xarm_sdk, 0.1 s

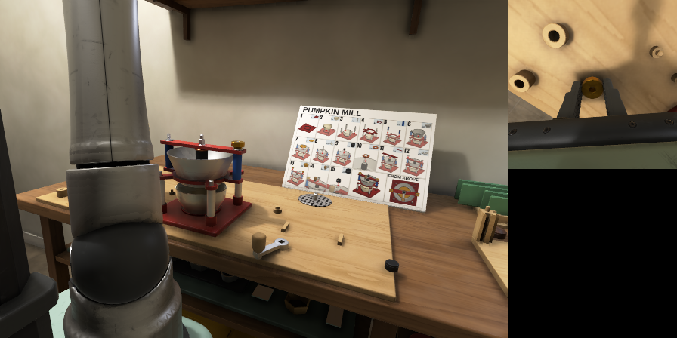R 336 314 849, 0 0 -100, 74 -67 0, 29. Base. Camera -199 -274 1117, 89 37 -26, 39 -92 5
arm.set_servo_cartesian([335.9, 314.4, 848.9, 179.9, -0.1, 48.2])
arm.set_gripper_position(221)
base.move(0.0, 0.0, 0.0)

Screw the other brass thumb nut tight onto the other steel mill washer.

arm.set_servo_cartesian([337.2, 309.2, 876.1, 179.6, 0.0, 55.8])
arm.set_gripper_position(0)
base.move(0.0, 0.1, 0.0)
